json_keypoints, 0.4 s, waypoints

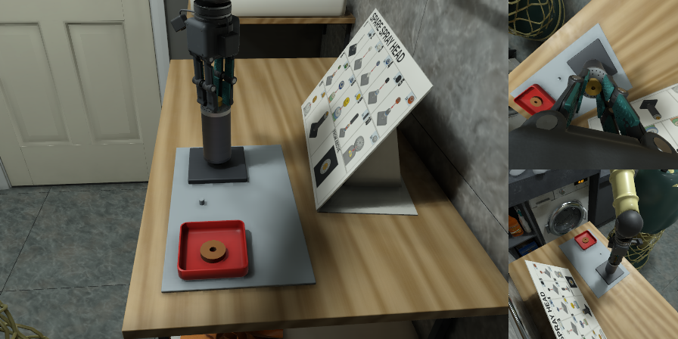R 643 243 173, -1 2 -100, 77 63 0, 24. Camera 644 -502 540, 8 80 -59, 100 -9 2
{"arm": {"points": [643.6, 241.2, 292.9, 625.8, 229.0, 172.8, 659.9, 257.0, 173.0]}}

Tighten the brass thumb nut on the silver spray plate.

{"arm": {"points": [643.1, 241.4, 292.8, 626.2, 237.1, 172.7, 659.6, 248.8, 172.8]}}
